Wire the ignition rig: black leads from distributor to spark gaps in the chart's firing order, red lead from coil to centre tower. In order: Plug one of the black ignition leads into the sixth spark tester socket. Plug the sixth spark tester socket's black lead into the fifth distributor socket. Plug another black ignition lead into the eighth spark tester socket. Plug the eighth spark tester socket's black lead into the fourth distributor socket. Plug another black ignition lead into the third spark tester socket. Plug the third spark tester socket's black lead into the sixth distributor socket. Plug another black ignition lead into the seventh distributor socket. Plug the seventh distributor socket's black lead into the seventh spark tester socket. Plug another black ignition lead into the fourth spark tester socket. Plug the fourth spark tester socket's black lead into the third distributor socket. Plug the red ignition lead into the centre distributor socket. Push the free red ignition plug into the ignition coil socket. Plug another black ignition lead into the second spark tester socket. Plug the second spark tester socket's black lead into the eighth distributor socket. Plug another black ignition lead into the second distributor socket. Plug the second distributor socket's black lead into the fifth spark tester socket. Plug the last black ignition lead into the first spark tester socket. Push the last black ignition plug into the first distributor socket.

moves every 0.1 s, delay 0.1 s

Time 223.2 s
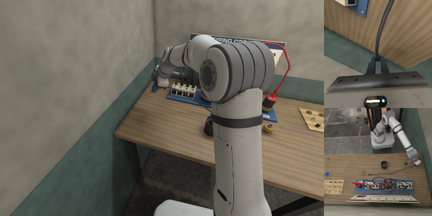C543 R487613404465590525521533408013e530531304

R509483484506489486500
R510487490506489486500
R512491496506489486500
R514495503506489486500
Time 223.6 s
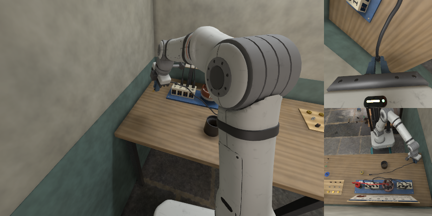C543 R491608399478593528540535415013e530528298

R515499510506489486500
R516503518506489486500
R518505523506490486500
R519506528507490486500
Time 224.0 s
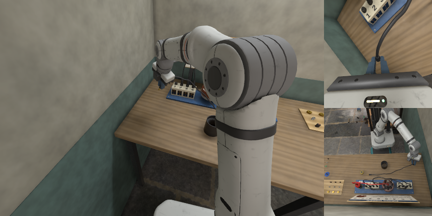C543 R499608406494593535562531428013e529529299

R520509532507489486500
R520510536507489486500
R521511538507489486500
R521512539507489485500
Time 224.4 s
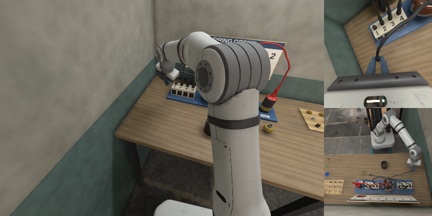C543 R507612421506589545579523443013e528535309

R521513540506489486500
R520513540507489486500
R520512539507489486500
R517511536507489486500
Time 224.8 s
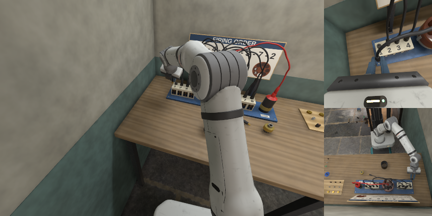C543 R516618439516582555591509459013e528543320

R515510532506490487500
R509505519504494492500
R503501506502498497500
hold
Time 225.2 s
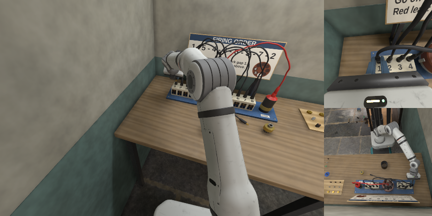C543 R520621448521576562595500468013e528548325

hold
hold
hold
hold
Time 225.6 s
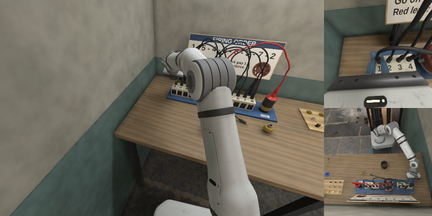C543 R520621448521576562595500468013e528548325

R500500500
R501504500
R502509501
R501512501
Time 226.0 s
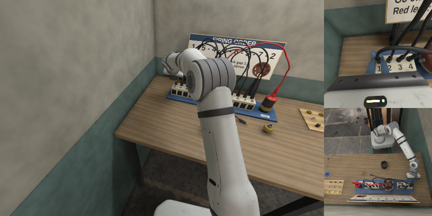C543 R520622448521576562595500468013e528548325

R500511500
R500506500
R500504500
hold
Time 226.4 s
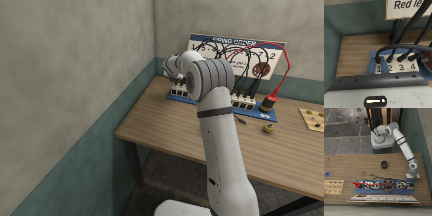C543 R520625448521576562595500468013e528549326

hold
R500512501
R501520503
R501525504499500500500
R502527504
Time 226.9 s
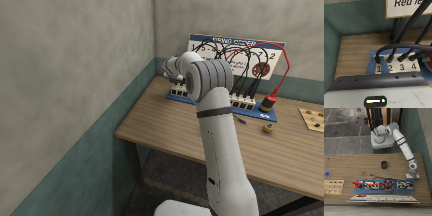C543 R520627449521575563595500468013e527550328

R502527504
R502525504
R501512501
R500499499
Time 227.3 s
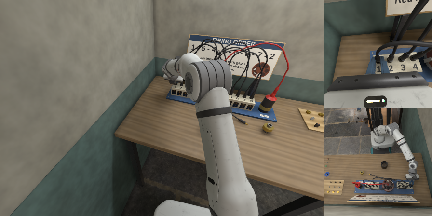C543 R521628449521574564595501468013e527550328

R500497498
R500496498
hold
hold
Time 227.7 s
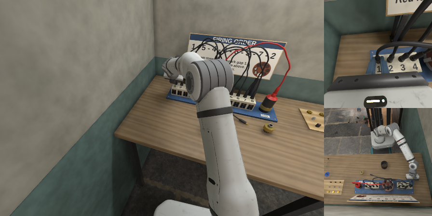C543 R521628448521576562595500468013e528550326

R500496498500500500510
R500496498500500500506
hold
hold
hold
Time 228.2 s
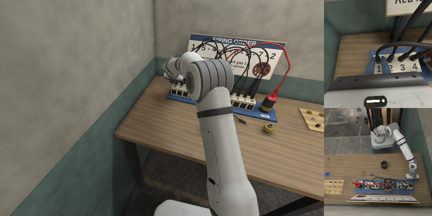C543 R521627448520575562595500468019e528549326

hold
R498495495
R495488486
R497484479497498498506
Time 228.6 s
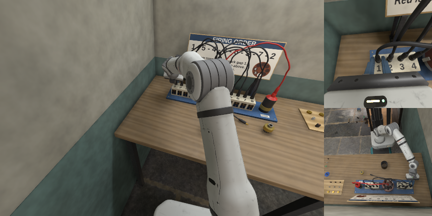C543 R520626446521576562595500468019e527547324

R504488476491493496500
R512494475486490495500
R518496475485489494500
R523498474485489494500
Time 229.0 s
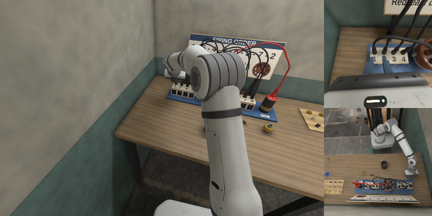C543 R523621436519583553597490480025e530541318

R526499474485489494500
R528500475485489494500
R530501474485489493500
R532502474485489493500
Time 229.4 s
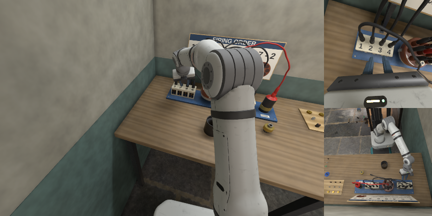C543 R534621425520591537598479500025e536538315

R532502474486489494500
R532502475486489494500
R534502475485490493500
R534503475485490493500
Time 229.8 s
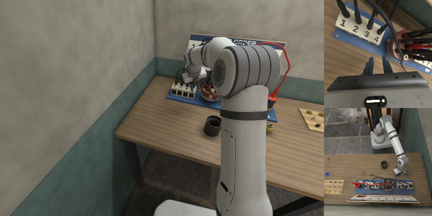C543 R547622415523595523594473519025e539537313

R534503476485489493500
R535503476486489493500
R534504477486489494500
R534504478485490494500
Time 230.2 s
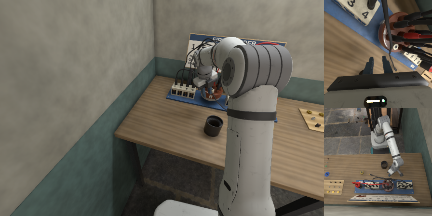C543 R564623403531595505585470543025e545536313

R534505479485490493500
R534507482486489493500
R534508484486489494500
R533510487485489494500
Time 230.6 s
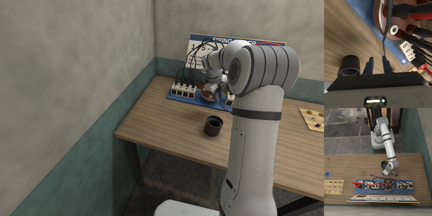C543 R579626395540591491574473562025e549538315

R532513489485489493500
R530515492486489493500
R527518495486489493500
R523520497486489493500
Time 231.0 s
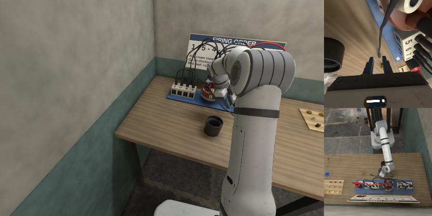C543 R591631391550584480562481577025e551541319

R518521497486489493500
R512515498489492495500
R505507499
R501501500499499499500
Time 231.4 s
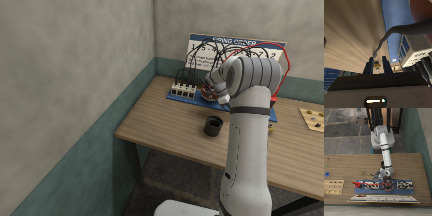C543 R599640390561574473547493588025e553549326

hold
hold
hold
R504501493503506501500
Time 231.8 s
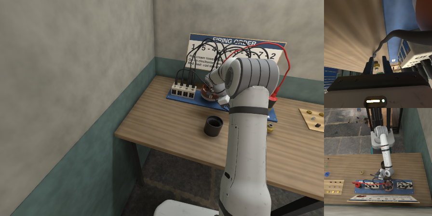C543 R599640390562574473547493588025e553549326

R507503488505511501500
R509503486506513501500
R509505486506513501500
R514511486504508501500
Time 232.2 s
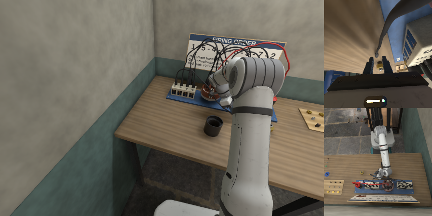C543 R602641386557576470558489581025e555548325

R517517488
R515516490
R511512493
R507508496
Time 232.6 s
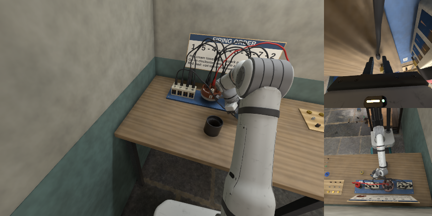C543 R609647380554578468564486576025e560548325

R503506498
R501503499
R500501500
R500501500500500500475
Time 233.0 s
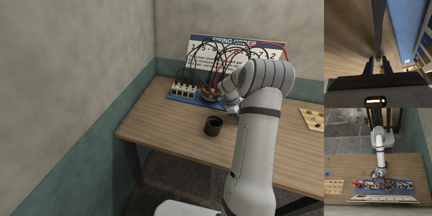C543 R610649380554578468564486576025e561549325

hold
hold
hold
hold
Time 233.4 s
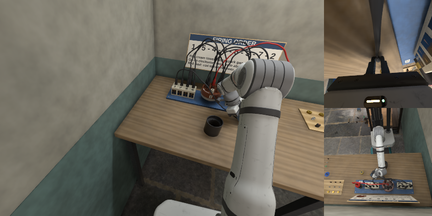C543 R610649380554578468564486576013e561549325

hold
R500490501506504502500
R498479502513508505500
R495475504515510506500
R491478507515510506500
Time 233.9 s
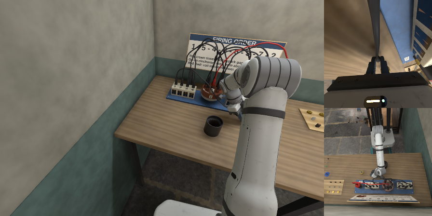C543 R610645380550582473569482570013e561545321

R487482511515510505500
R485482512515510505500
R483483514515510506500
R482485515515510506500
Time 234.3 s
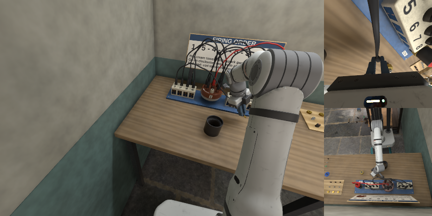C543 R604636385538592487581473552013e559538313

R481485515515509506500
R481485516515509506500
R481485517515510505500
R480486517515510505500
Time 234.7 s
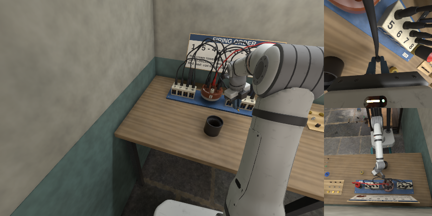C543 R596630391530595501589471535012e558535309

R480486517515509506500
R481485517515509506500
R481486517515510506500
R480486517515510505500
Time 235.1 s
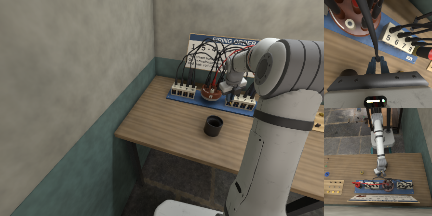C543 R587623399523595521596474513012e554531303

R481487517515509505500
R482487518515509506500
R483487518515510506500
R484488518515510505500
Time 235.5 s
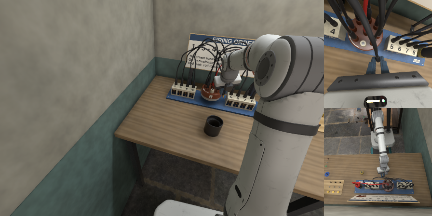C543 R579617407520590539598482493012e551529299

R485489518515509505500
R486491517515509506500
R489495517515510506500
R491497516514509505500
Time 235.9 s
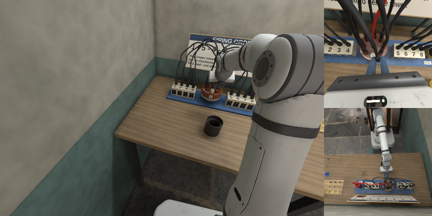C543 R573613414519582553597492478012e549528298

R494499510508505503500
R498499504503502501500
hold
hold
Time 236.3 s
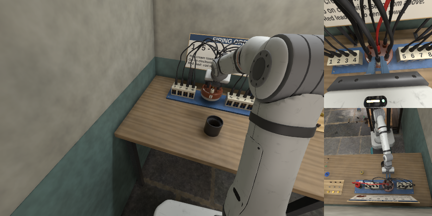C543 R570612418521576562595500468012e548528299

R501504499501500500500
R502509500
R502512500501500500500
R501512500
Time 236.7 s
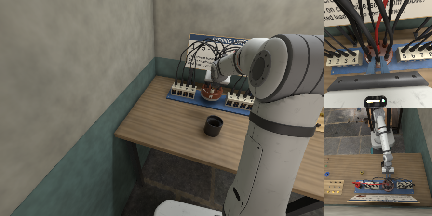C543 R571614419521575563595500468012e549528299

R500507499
hold
hold
hold
